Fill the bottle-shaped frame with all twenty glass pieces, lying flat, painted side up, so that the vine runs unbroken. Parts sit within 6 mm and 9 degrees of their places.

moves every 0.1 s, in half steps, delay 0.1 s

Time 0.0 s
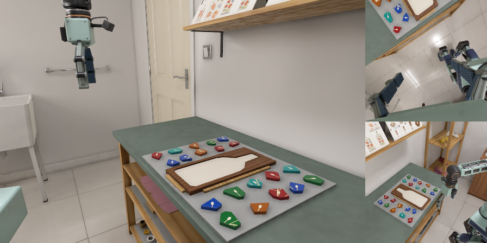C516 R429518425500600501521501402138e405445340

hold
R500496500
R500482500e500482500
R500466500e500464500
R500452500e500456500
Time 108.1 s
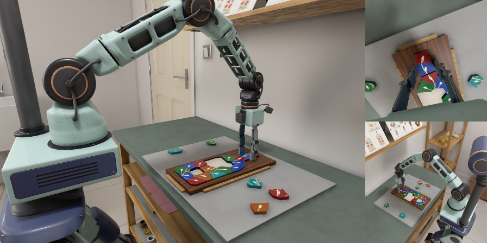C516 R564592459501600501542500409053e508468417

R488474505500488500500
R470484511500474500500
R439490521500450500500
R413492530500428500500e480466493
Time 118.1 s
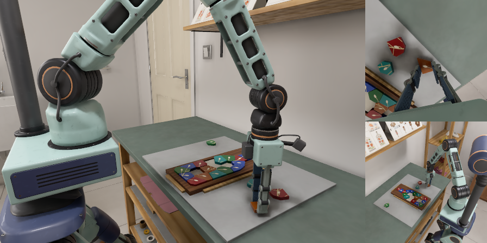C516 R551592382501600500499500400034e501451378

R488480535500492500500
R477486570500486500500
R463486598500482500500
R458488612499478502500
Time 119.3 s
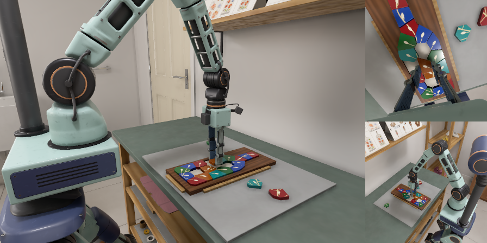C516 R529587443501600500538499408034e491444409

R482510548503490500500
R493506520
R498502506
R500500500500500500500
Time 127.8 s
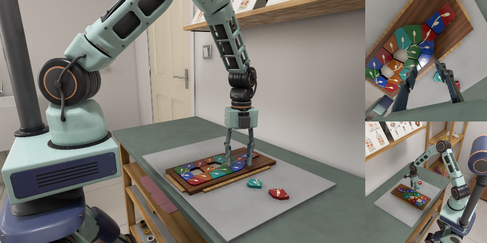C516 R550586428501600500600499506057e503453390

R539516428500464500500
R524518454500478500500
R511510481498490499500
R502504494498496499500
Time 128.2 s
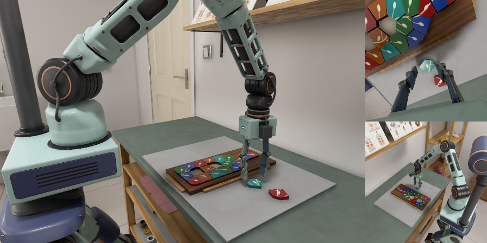C516 R557589414500600500596500529057e506457378

hold
hold
R502510501
R502520501
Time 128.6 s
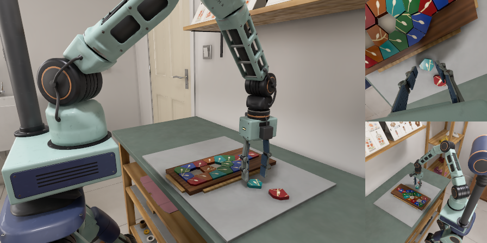C516 R557590414501600500595499530057e506457378

R500522500
R500518500
R500512500
R500506500
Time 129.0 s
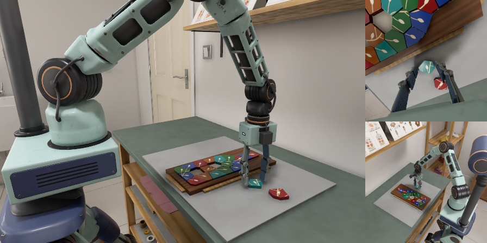C516 R557594414501600500595499530057e508460379

hold
hold
R500500500500500500484
hold
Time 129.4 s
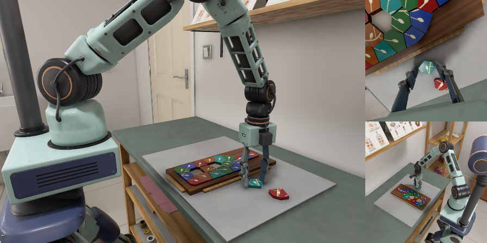C516 R557594414501600500595499530057e509460379

hold
hold
R500498500
R500484500500500500493
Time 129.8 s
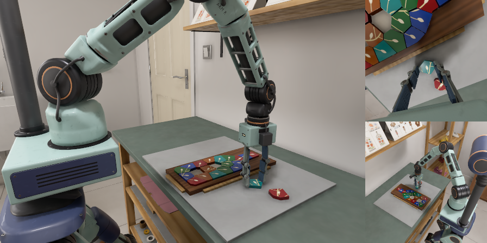C516 R557594414501600500595499530047e508460379

R499470502500500500504
R491468511500506500500
R478478523500512500500
R456482544500520500500
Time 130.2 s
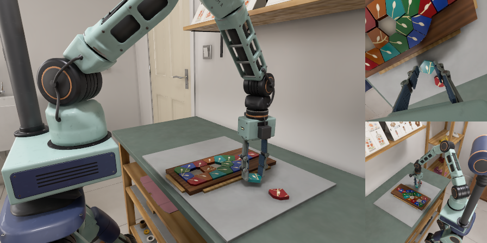C516 R556589415501600500596499527047e506457379

R439484564500530500500
R430488574499536502500e477472554
R430494574500536503500
R430500574502536501500
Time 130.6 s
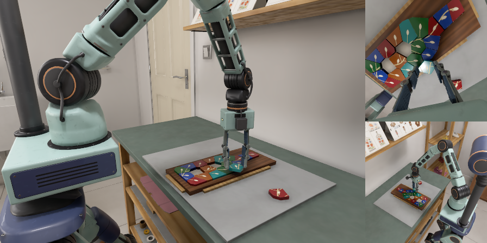C516 R543586429501600500600499505047e501451389

R431504570500534500500
R449508553500524500500
R468510533502516501500
R487508515
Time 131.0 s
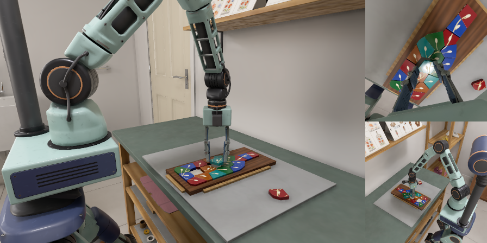C516 R530587443501600500599499484047e496447401

hold
R500500500500500500500
hold
hold
R500506500
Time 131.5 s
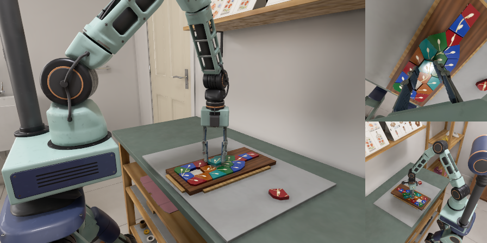C516 R529588444501600500598499481047e497448403

R500510500
R500512500
R500510500
hold
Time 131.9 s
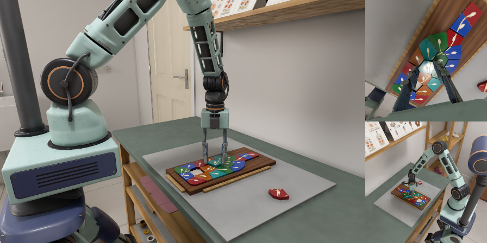C516 R529590444501600500598499481047e497449404

R500502500500500500510
R498500499500500500506
hold
R500500500
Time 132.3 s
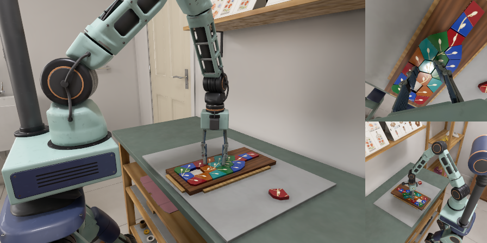C516 R529591444501600500598499481053e498449404

hold
R500490500
R503478497500502500500
R512478486500510500500
R525484474500524500500
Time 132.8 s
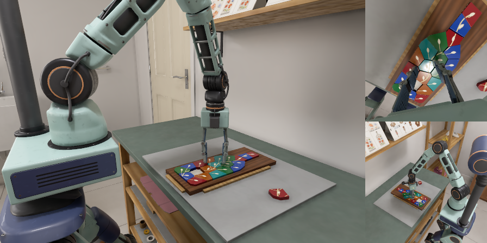C516 R530588443501600500598499481053e497448403

R551490447500548500500
R571492421500566500500
R580496411500574500500
R583500410500578500500
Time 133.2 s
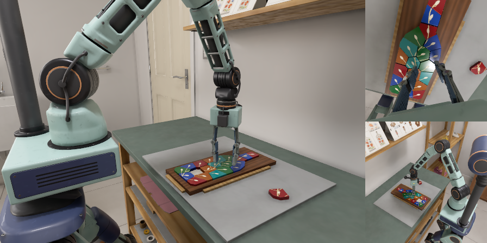C516 R539586432501600500587499450053e497447398

R583504410500578500500
R583506410500578500500
R583508410498578499500
R576512415498572499500
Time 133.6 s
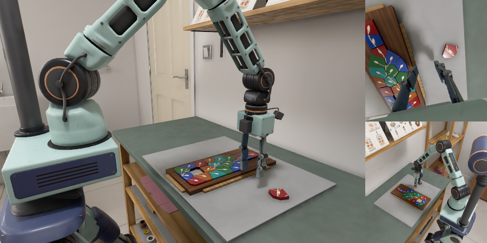C516 R558586413500600501544500410053e502452391

R558514436500554497500e525530480
R534514461500534497500e517522486
R516508482498516499500
R505504494
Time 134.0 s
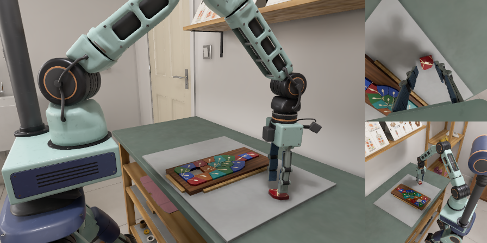C516 R570589399500600501504501400053e508458387

hold
hold
hold
R502510501
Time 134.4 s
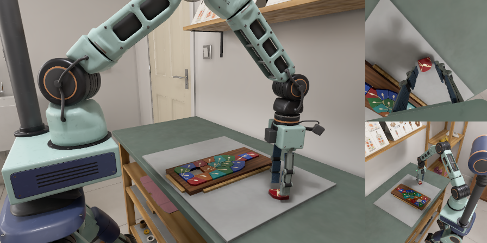C516 R571589398500600500502500400053e508459387

R502520501
R502522501
R500518500
R500512500
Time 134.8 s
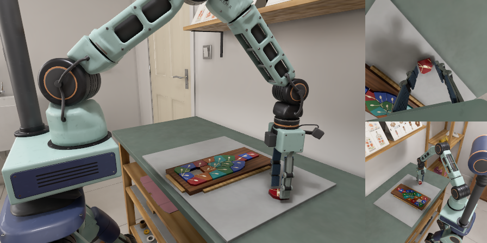C516 R571593398500600500502500400053e509461388

R500506500500500500484
hold
hold
hold
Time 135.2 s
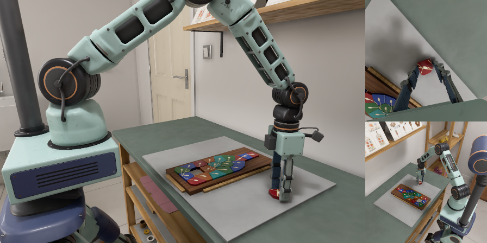C516 R571594398501600500502500400044e510462388

R500498500
R500484500500500500493
R496470502500502500504
R485470508500508500500
